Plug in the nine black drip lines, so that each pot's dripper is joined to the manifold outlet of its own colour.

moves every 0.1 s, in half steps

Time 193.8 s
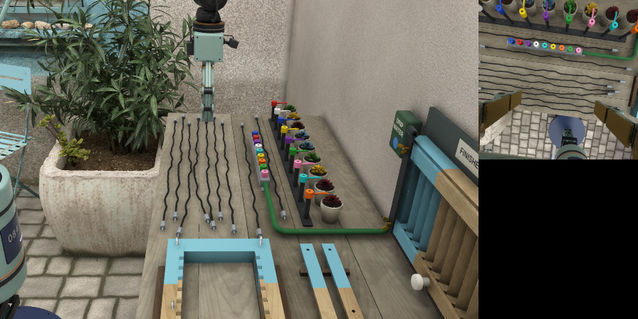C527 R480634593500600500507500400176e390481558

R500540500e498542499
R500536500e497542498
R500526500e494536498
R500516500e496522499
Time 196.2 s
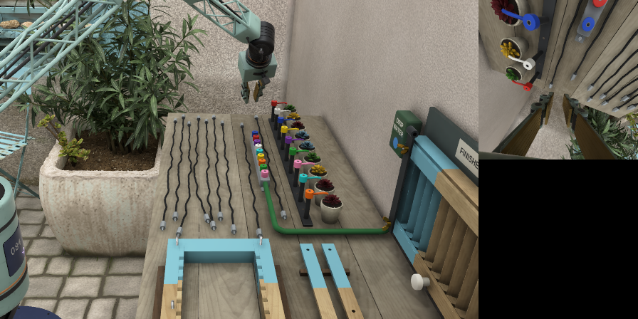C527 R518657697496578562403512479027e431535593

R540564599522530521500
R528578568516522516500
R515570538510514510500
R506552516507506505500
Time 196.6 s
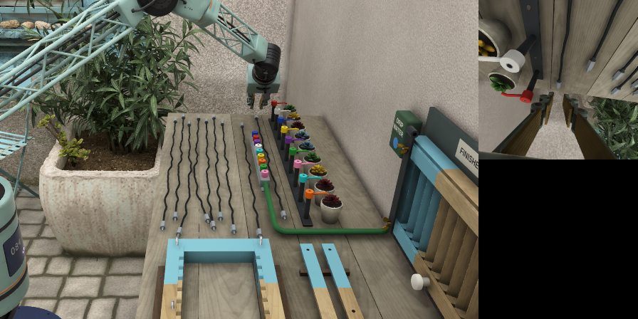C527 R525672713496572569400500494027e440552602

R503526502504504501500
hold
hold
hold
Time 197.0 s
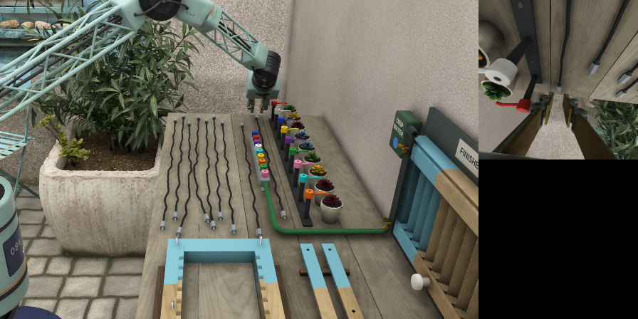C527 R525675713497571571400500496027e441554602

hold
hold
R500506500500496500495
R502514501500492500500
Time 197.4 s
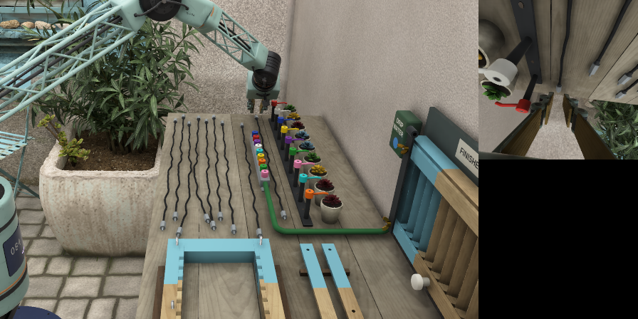C527 R525676713496571570400500494027e441554602

R502520501
R502520501
R502516501
R502514501
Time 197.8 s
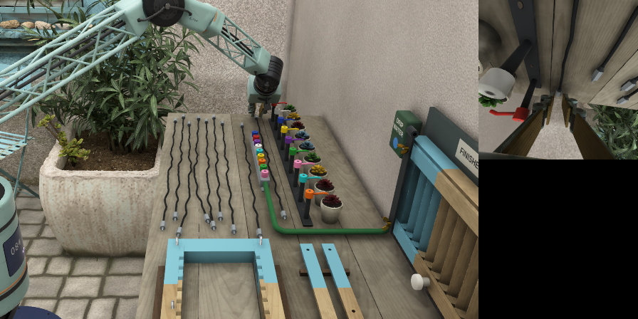C527 R525680714494571570400500492022e443558603

R500512500
R500512500
R500512500
R500512500
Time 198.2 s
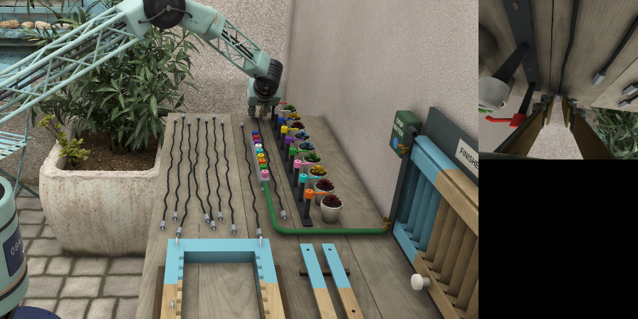C527 R525682714495571571400500493022e444559603

R500508500
hold
hold
R500508500500500500490
R500508500500500500490
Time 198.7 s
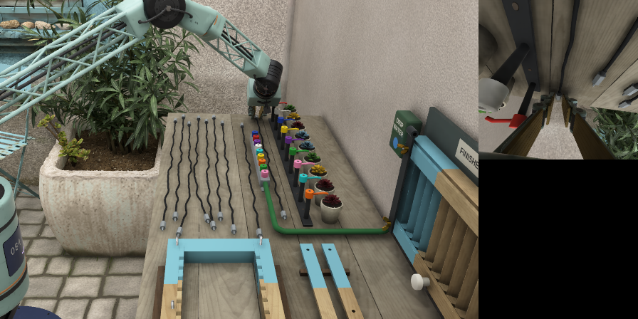C527 R525682713495570571400500493021e444559603

R500508500498500499490
R500506500498500499482
hold
hold
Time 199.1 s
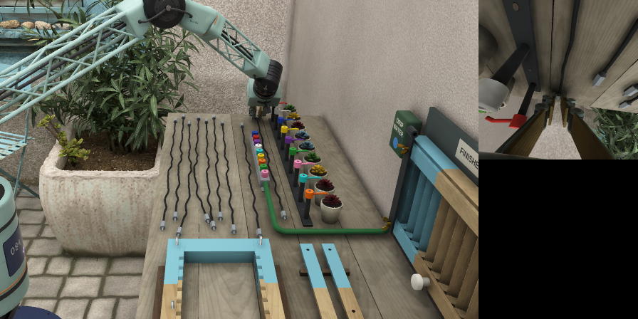C527 R525682713495570571400500493014e444559603

hold
hold
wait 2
R500488500
R500470497497496493500
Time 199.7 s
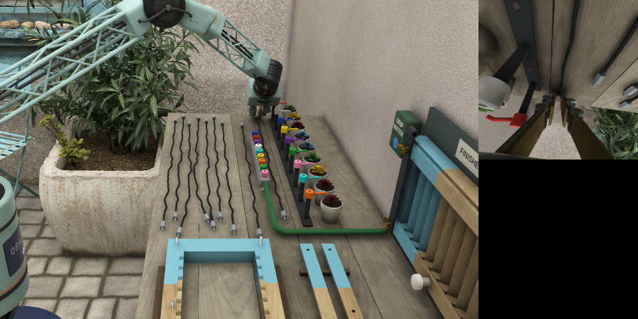C527 R525681713495570571400501492014e444559603

R502450494492488477500
R504444491483478461500
R505444486477468449500
R507444483471464443500
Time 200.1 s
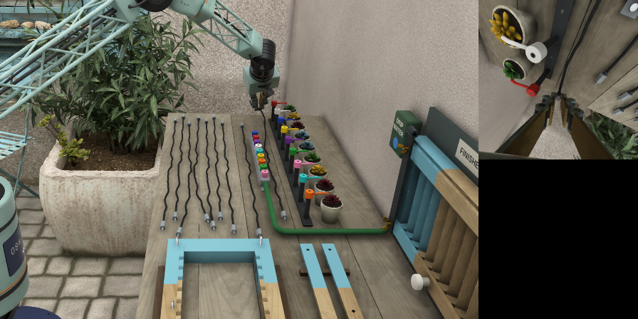C527 R526669711505578563408528473014e437548603

R509442480468462441500
R509440477467462440500
R511438471467462443500
R512434469467460443500
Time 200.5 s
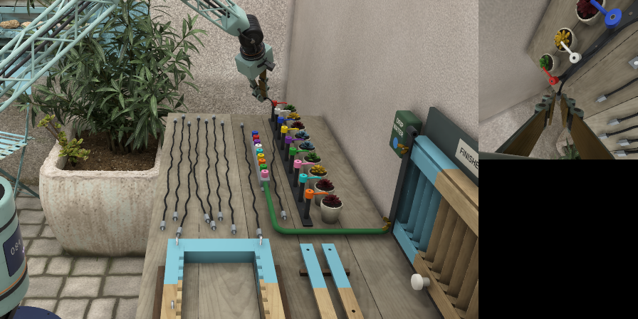C527 R528657706523584549438552441014e425534603

R513432465464458443500
R512430459463460445500
R511424454462460446500
R511420446461458448500
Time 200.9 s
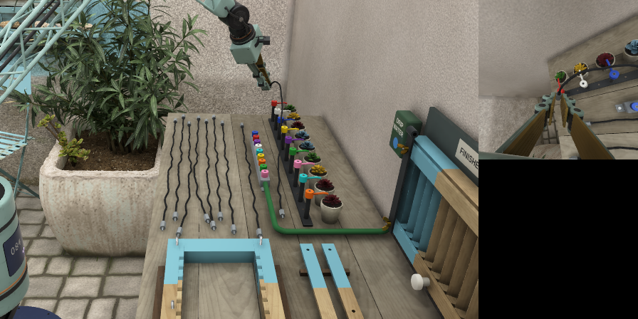C527 R531642697543582539482550415014e413521600

R511416436458458448500
R505414427457458450500
R491418415455460456500
R480426403453462462500
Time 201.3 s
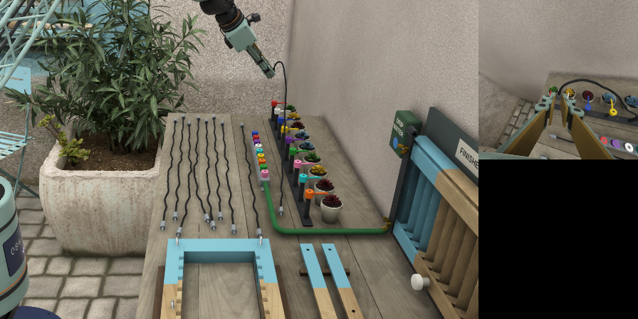C527 R530625681559575532523522405014e400508592

R469460395455474473500
R465498390460488484500
R481540399470506494500
R498568408480522501500
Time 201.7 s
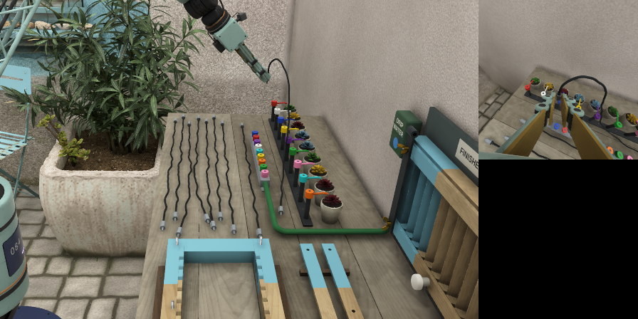C527 R525626659565574519531497405014e391499584

R513580426490532500500
R523574443497536498500
R529566455502538494500
R535568461503540495500
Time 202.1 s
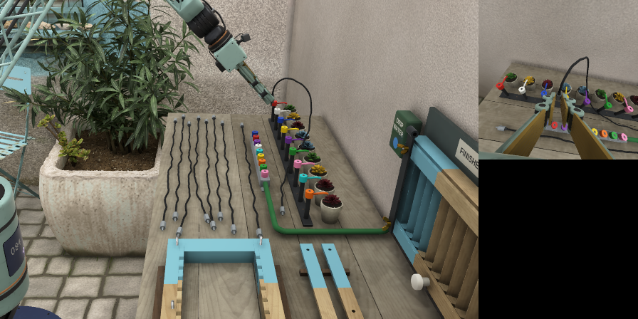C527 R529641648568573502506497400014e398505589

R547566465506538492500
R554562469507532490500
R549548479505520493500
R537528489501510496500
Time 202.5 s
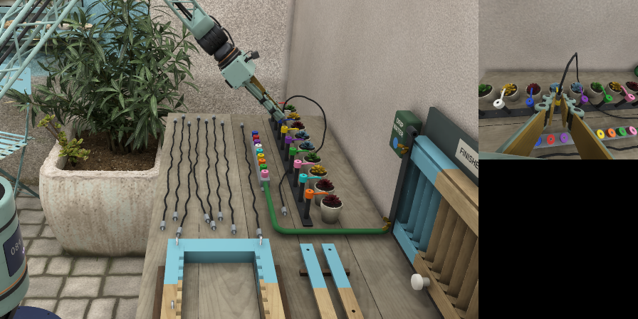C527 R539652642570571491487501401014e408515596

R519512494
R507504497
hold
hold
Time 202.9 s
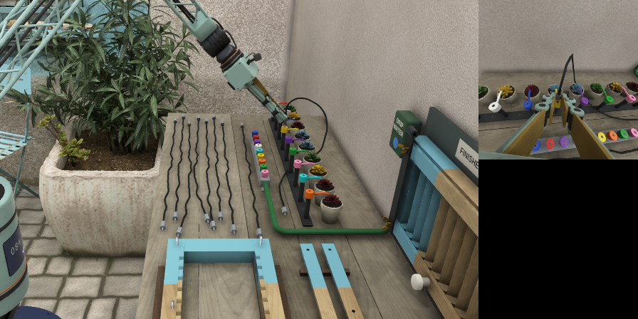C527 R541653642570570490486500401014e410517597

hold
hold
R500504500
R498508499
